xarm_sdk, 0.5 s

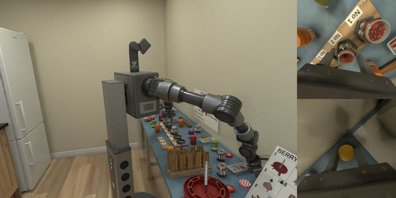R 452 -675 18, 28 -32 -91, -75 -66 0, 48. L 503 260 64, 0 0 -100, 98 19 0, 68. Base. Camera -448 -1095 692, 46 86 -22, 87 -49 -5
right.set_servo_cartesian([452.4, -675.5, 18.1, 179.9, -25.0, -48.3])
right.set_gripper_position(373)
left.set_servo_cartesian([503.4, 260.2, 64.2, -180.0, -0.1, 101.0])
left.set_gripper_position(529)
base.move(0.0, 0.0, 0.0)

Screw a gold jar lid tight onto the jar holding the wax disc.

right.set_servo_cartesian([454.4, -620.1, 86.6, 180.1, -25.0, -34.7])
right.set_gripper_position(279)
left.set_servo_cartesian([496.1, 304.7, 132.8, -180.0, -0.1, 101.0])
